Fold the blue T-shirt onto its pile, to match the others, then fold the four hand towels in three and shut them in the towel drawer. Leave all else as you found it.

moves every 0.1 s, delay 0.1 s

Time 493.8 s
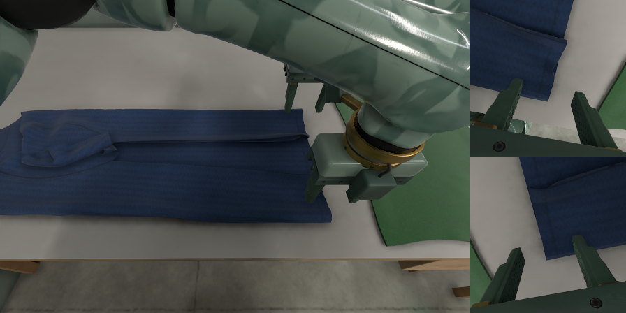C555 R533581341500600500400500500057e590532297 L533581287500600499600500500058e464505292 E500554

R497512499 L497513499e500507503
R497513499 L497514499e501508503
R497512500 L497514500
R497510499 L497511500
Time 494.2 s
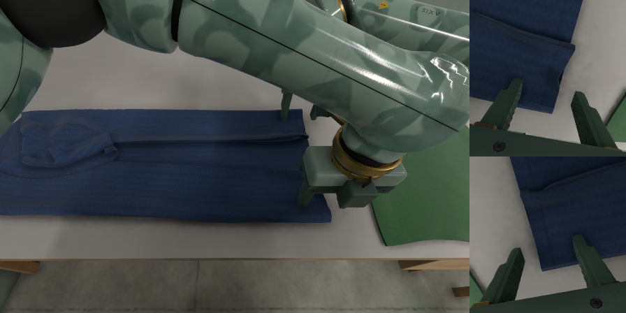C555 R532587342500600500400500500057e589536297 L532587287500600499600500500058e464509294 E500554

R498507499 L498507500
R499503500 L499503499
hold
hold
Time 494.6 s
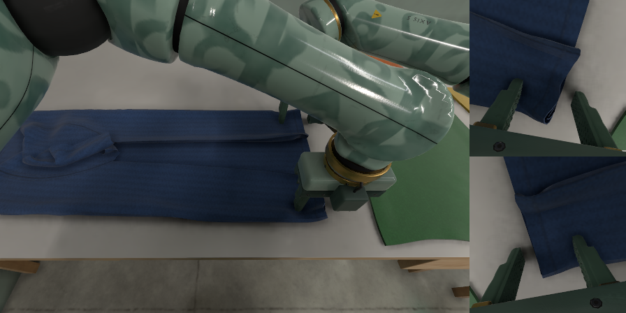C555 R531589342500600500400500499057e588538298 L532590288500600500600500500058e463511295 E500554

R500502499500500500493 L500501500500500500493
hold
R500501499500500499493 L500501500500500500493
hold
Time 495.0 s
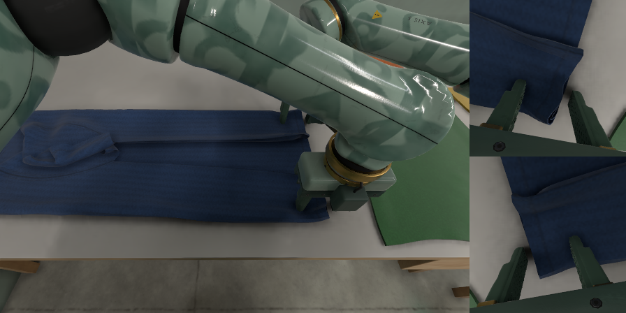C555 R531589342499600501400499499043e589538298 L532590288500600500600500500044e464511295 E500554

R501502500499500500493 L500501499500500500493
hold
R501501500500500499493 L501501500500500499493
hold
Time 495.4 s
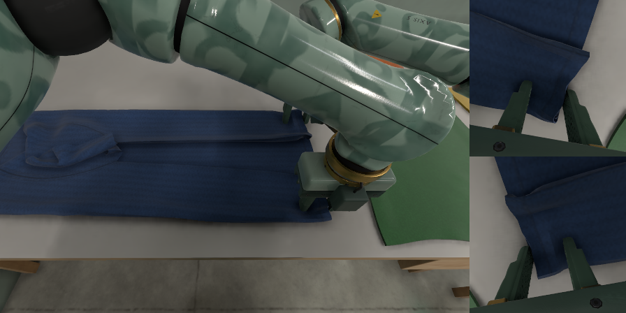C555 R531589342499600500400499499029e588538298 L531590288499600500600501500031e464511295 E500554

R501502499500501499493 L501501500500500500493
hold
R502502499500500500493 L500501499500500500493
hold
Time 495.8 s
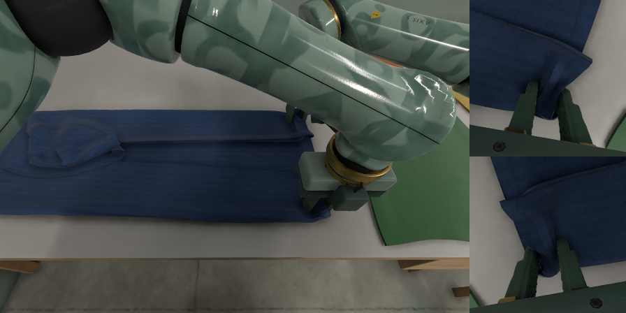C555 R531589342500600500400500500016e588538298 L532590288499600500600501500017e464511295 E500554

R501502500499500500493 L501501500500500499493
hold
R501502499500500499496 L500501499500500500496
hold
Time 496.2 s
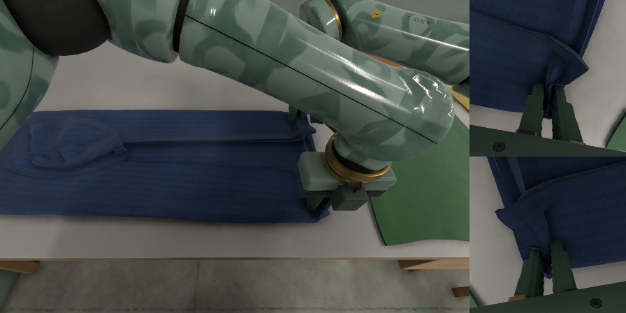C555 R531589342499600500400499499007e588538298 L532590288500600500600500500008e464511295 E500554

R501502499500500499497 L500501499500500500497
hold
R501502500
hold
hold
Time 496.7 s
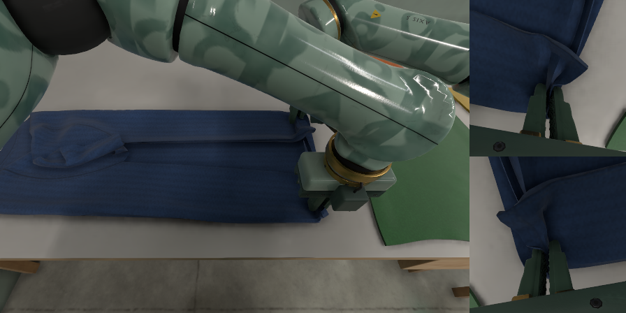C555 R531589342500600500400500499006e588538298 L531590288500600500600500500006e464510295 E500554

R500495500 L500494500
R499487500 L499485500
R498476499 L497475499
R497469499 L496468498
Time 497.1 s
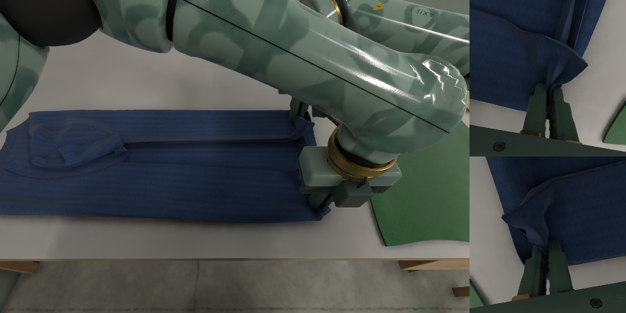C555 R531585342500600500400500499006e588536298 L531586288500600500600500500006e463509294 E500554

R495466499 L495465499
R493466499 L493465499
R490467500 L490466499
R488467500 L488466499
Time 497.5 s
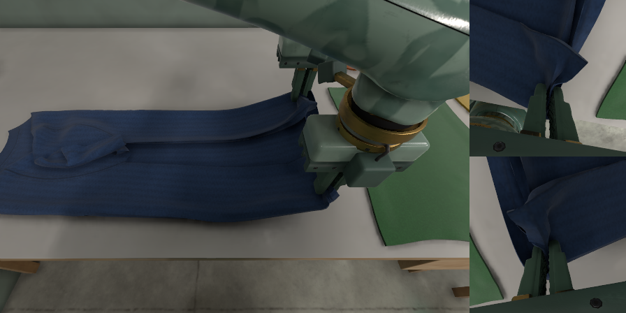C555 R528571342500600500400500499006e586528298 L528571288500600500600500500006e458500292 E500554

R485467500 L485467499
R484468499 L484468499
R482470499 L482471499
R480472499 L480472499
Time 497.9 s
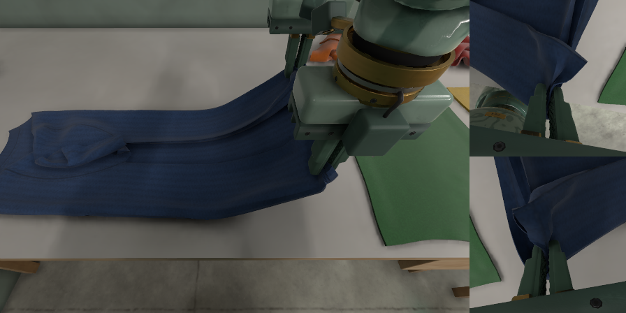C555 R522557342500600500400500499006e579518299 L522557288500600500600500500006e451492289 E500554

R477474500 L477474499
R475475499 L475475499
R474475499 L474475499e473497500
R474476499 L474476499e474500501
